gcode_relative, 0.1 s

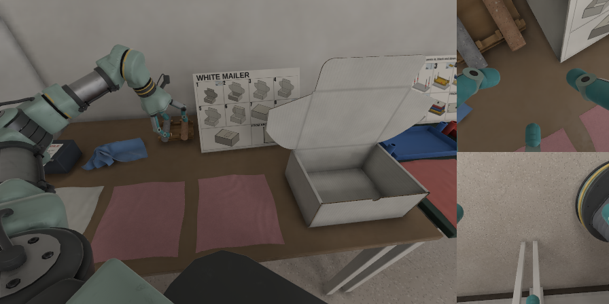R 172 -584 117, 0 0 -100, 0 100 0, 142, tips 0 -82 147, 71 41 147, -71 41 147. L 509 509 152, 36 -7 -93, 59 -75 29, 76, tips 0 46 147, 40 -22 147, -40 -23 147. Base. Head 30 42. Camera 97 42 549, 64 37 -67, 50 -87 0

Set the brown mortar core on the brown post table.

T2 G91 G1 X13.6 Y11.9 Z-5.3 A-0.2 B-0.8 C0.2 S76.6
